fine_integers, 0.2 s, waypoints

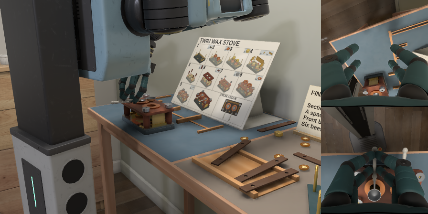R 180 46 933, -38 9 -92, 25 97 -1, 0, tips 18 -5 131, 19 7 131, -19 10 132, -19 -10 132. L 404 317 951, 0 0 -100, 84 -54 0, 59, tips 18 38 131, 19 -38 131, -19 -38 131, -19 38 131. Base. Camera -441 -746 1179, 66 70 -27, 72 -70 -3
18042,4588,93285,-3490,-27187,-597,0,1813,-540,13089,1857,742,13086,-1857,1029,13177,-1857,-1030,13179,40363,31696,95077,-27572,-15033,3,5899,1850,3759,13091,1857,-3760,13109,-1857,-3794,13110,-1857,3771,13099,0,0,0

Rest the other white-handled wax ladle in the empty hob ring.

18111,4665,91544,-3493,-27217,-559,0,1812,-292,12979,1857,329,12944,-1857,307,12919,-1857,-289,12923,40370,31690,95075,-27564,-15026,-8,5898,1850,3780,13092,1857,-3797,13110,-1857,-3831,13111,-1857,3769,13108,-3,1,-1
